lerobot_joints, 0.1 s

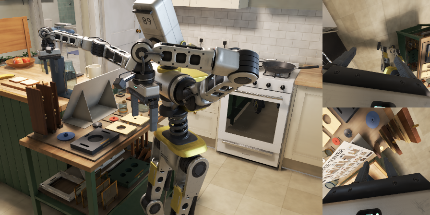R joints 122 63 -112 37 -85 106 -122, 418 -621 352, -1 3 -100, 100 7 0, 42. L joints -3 125 27 110 130 -96 32, 328 325 425, 0 0 -100, 0 -100 0, 110. Torso joints 479. Base. Camera 694 1054 804, -47 -80 -38, -87 50 1
{"right_j1.pos": 121.5, "right_j2.pos": 62.7, "right_j3.pos": -112.5, "right_j4.pos": 36.6, "right_j5.pos": -84.8, "right_j6.pos": 105.9, "right_j7.pos": -121.8, "right_grip.pos": 39, "left_j1.pos": -3.3, "left_j2.pos": 124.8, "left_j3.pos": 27.1, "left_j4.pos": 109.7, "left_j5.pos": 130.5, "left_j6.pos": -96.4, "left_j7.pos": 31.7, "left_grip.pos": 100, "t1.pos": 479.4, "forward.pos": 0.0, "left.pos": 0.0, "turn_left.pos": 0.0}

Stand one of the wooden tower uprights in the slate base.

{"right_j1.pos": 119.3, "right_j2.pos": 56.6, "right_j3.pos": -110.8, "right_j4.pos": 36.3, "right_j5.pos": -82.9, "right_j6.pos": 105.9, "right_j7.pos": -123.8, "right_grip.pos": 39, "left_j1.pos": -3.3, "left_j2.pos": 124.8, "left_j3.pos": 27.1, "left_j4.pos": 109.7, "left_j5.pos": 130.5, "left_j6.pos": -96.3, "left_j7.pos": 31.7, "left_grip.pos": 100, "t1.pos": 479.4, "forward.pos": -0.1, "left.pos": 0.0, "turn_left.pos": 0.0}
